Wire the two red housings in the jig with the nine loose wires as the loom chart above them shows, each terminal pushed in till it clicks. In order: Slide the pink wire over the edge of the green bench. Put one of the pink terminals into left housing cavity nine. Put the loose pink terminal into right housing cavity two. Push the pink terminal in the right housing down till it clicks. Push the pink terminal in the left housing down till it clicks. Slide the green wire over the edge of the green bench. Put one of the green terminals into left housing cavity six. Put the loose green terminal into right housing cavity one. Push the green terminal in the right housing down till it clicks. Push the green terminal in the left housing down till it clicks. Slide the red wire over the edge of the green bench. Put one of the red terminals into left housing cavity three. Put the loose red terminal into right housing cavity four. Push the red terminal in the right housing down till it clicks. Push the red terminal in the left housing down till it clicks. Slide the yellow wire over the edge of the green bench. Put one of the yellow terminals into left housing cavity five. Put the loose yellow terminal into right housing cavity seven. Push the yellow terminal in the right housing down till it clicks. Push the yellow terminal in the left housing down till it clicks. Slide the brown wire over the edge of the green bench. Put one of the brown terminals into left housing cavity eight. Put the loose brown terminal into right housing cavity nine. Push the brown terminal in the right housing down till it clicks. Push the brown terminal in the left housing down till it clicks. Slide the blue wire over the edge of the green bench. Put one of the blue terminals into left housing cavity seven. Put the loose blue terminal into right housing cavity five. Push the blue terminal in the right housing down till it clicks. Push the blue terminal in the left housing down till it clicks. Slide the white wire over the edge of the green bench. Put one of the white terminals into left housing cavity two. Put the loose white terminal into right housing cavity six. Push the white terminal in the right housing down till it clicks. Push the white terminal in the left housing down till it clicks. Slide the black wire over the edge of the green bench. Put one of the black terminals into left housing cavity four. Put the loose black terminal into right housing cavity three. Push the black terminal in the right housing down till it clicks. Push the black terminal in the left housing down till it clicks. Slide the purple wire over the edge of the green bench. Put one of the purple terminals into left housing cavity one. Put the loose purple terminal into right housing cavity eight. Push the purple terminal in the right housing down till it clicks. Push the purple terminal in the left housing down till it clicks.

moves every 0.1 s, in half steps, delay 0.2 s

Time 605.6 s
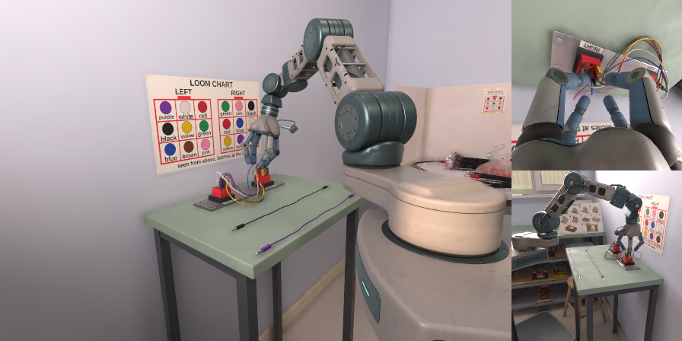C512 R498540484473596489412471464063t500449662i532500657m500531658r468500657e544460432

R457454454507540489500t500523496
R442474442509550484500t500525496
R446488439510558481500t500516496
R446492441509560479500t500507498
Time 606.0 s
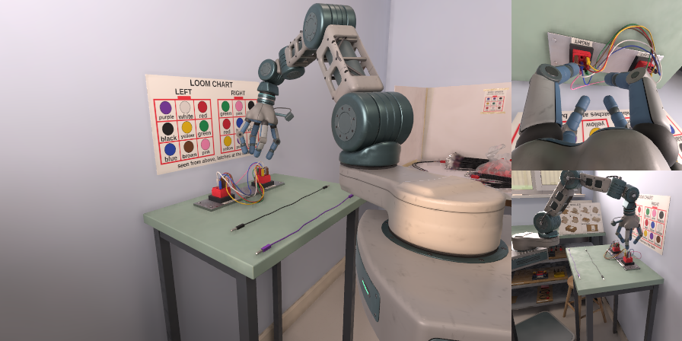C512 R493532479476597498404476483055t500457660i532500657m500531658r468500657e539450417

R446492441509560479500
R444494442511560479500
R444494440511560479500
R442494441511560479500
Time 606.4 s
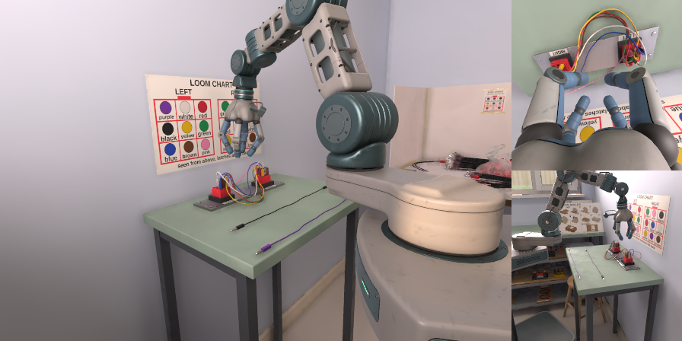C512 R482530466492599512404490526045t500468657i532500657m500531658r468500657e526446401

R447506449510554481500
R463530464507540485500
R483544483503524490500
R497542499
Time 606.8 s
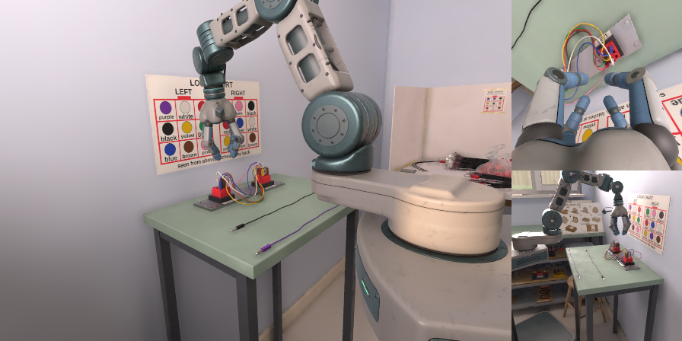C512 R471530455512598518421498562044t500468657i532500657m500531658r468500657e510449395

R504532505
R510526509
R510522511
R508516510
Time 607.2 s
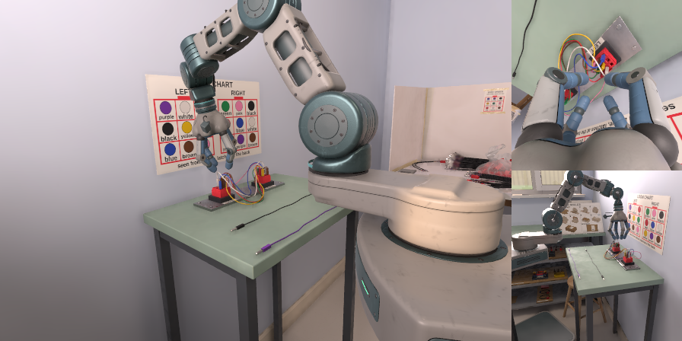C512 R471538455516597517426500567044t500468657i532500657m500531658r468500657e507451397

R504512505
R503512501
R500516500
R499522496
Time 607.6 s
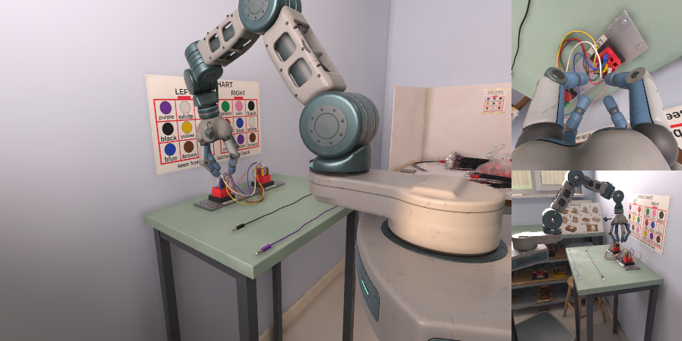C512 R473542456516597517426500567044t500468657i531500657m500531658r468500657e508452398

R497528492
R500534494i505500503
R505536496i509500505
R509532497i514500508
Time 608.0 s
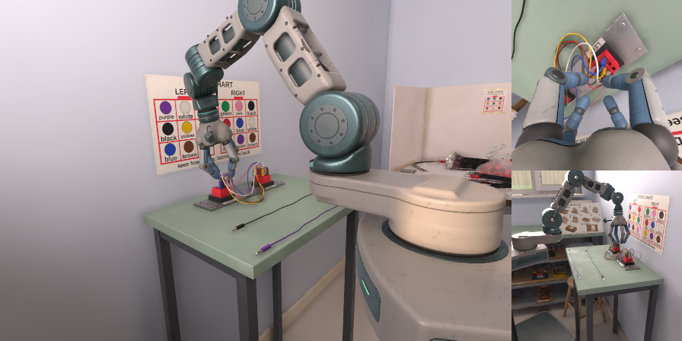C512 R471545454515597518425499567045t500468657i522500652m500531658r468500657e507452398

R511530500500502496500i519500510
R506530504i522500511
R503530508i525500512
Ri528500513
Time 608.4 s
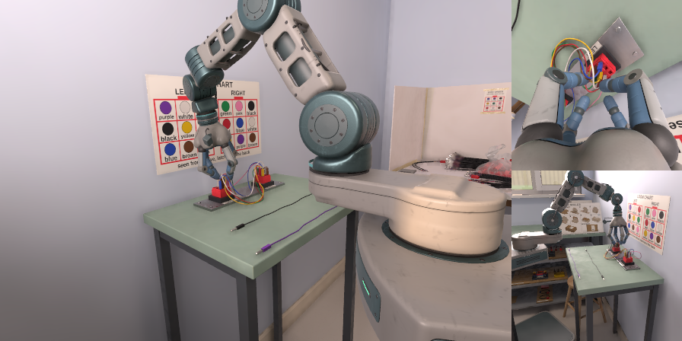C512 R471546454514597518426499567044t500468657i519500650m500531658r468500657e507452398

R503530508t500501500i531500513
R503530508i534500513
Ri535500513
R503524508i536500512
R502508506i538500512
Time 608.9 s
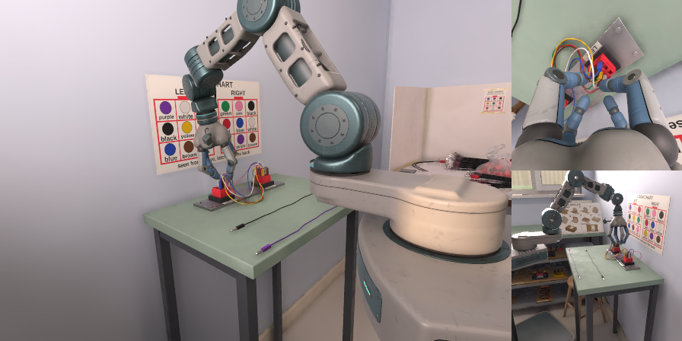C512 R471545454514597517426499567045t500468658i519500651m500531658r468500657e506452398

R500488504i538500511
R496462501i537500509
R500446489503504497500t500502499i505500502m500497499r503500499
R518444468504514494500t500512496i463500488m500482493r518500493
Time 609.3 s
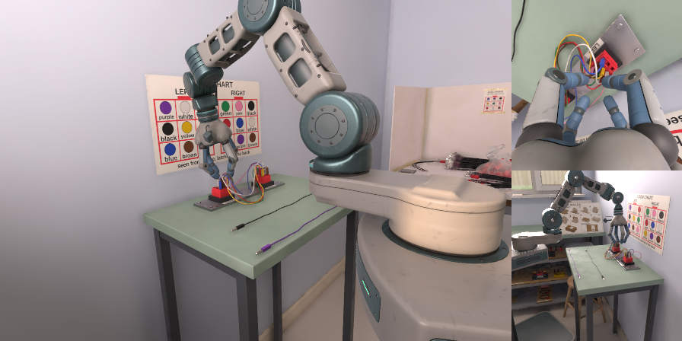C512 R471542455516597517426500567044t500469657i541500661m500531658r468500657e507452397

R536462448507526489500t500502500i477500495m500498500r502500500
R552494432506540483500t500507498i475500490m500488496r512500496
R560520420508548480500t500496502i503500501m500506503r495500503
R567530416509548479500
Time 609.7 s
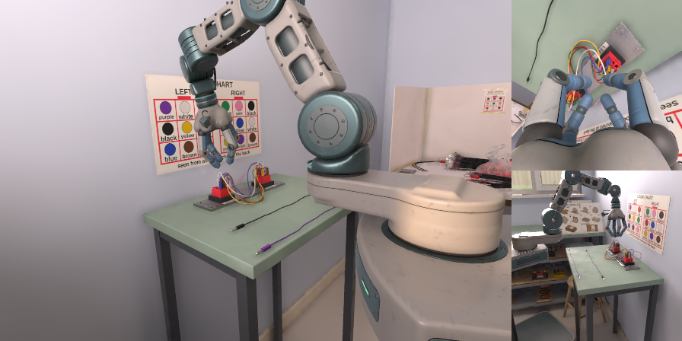C512 R478533445525595517439502580029t500475656i523500656m500523655r477500655e509448389

R567530416508546480500
R561534422506542483500t500499501
R555538429505536485500e506494481
R552542434505528490500e507494485
